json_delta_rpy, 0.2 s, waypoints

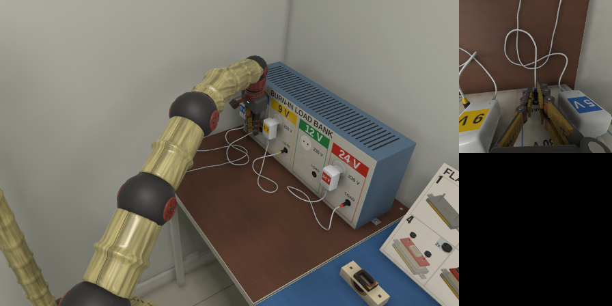R 824 388 89, 18 11 -98, 16 98 14, 10. Base. Camera -22 -417 883, 53 59 -62, 75 -66 1

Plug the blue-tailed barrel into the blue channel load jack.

{"arm": {"position": {"x": 8.3, "y": -1.5, "z": 4.3}, "rotation": {"roll": 0.0, "pitch": -0.8, "yaw": -0.2}, "grip": 0.00}, "base": {"forward": 0.1, "left": 0.0, "turn_left": 0.0}}
